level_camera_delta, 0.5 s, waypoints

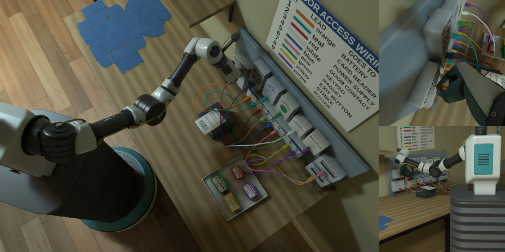R 152 1051 654, 28 82 51, 53 31 -79, 0, tips 13 38 123, 15 59 126, 6 45 63, -10 43 56, -22 42 50. Base. Camera 1216, -4 93 36, 100 5 0

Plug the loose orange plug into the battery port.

R499501502500502500500t505508498i502487497m500500500r500500500l501499501 B500499500
